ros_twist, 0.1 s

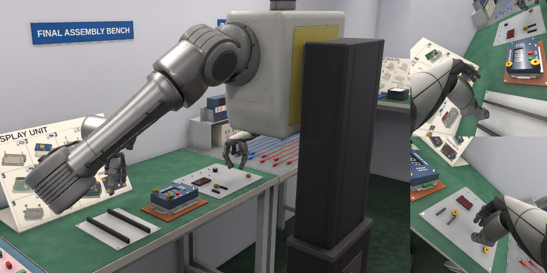R 382 -264 879, 0 0 -100, 99 16 0, 24, tips 15 30 134, 26 71 135, 7 71 136, -11 44 71. L 506 179 910, 0 0 -100, -64 77 0, 84, tips 11 -1 133, 26 -101 135, 7 -101 135, -11 -43 71. Base. Camera -497 898 1418, 64 -72 -28, -75 -66 0

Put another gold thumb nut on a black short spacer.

right_twist: {linear: {x: -0.002, y: -0.211, z: -0.043}, angular: {x: -0.04, y: -0.02, z: -0.43}}
right_gripper: {position: 0.025}
right_thumb: {thumb_x: 0.000, thumb_y: 0.000, thumb_z: 0.000}
right_index: {index_x: 0.000, index_y: 0.000, index_z: 0.000}
right_middle: {middle_x: 0.000, middle_y: 0.000, middle_z: 0.000}
right_ring: {ring_x: 0.000, ring_y: 0.000, ring_z: 0.000}
left_twist: {linear: {x: 0.000, y: 0.000, z: 0.000}, angular: {x: 0.00, y: 0.00, z: 0.00}}
left_gripper: {position: 0.084}
left_thumb: {thumb_x: 0.000, thumb_y: 0.000, thumb_z: 0.000}
left_index: {index_x: 0.000, index_y: 0.000, index_z: 0.000}
left_middle: {middle_x: 0.000, middle_y: 0.000, middle_z: 0.000}
left_ring: {ring_x: 0.000, ring_y: 0.000, ring_z: 0.000}
cmd_vel: {linear: {x: 0.000, y: 0.000}, angular: {z: 0.00}}
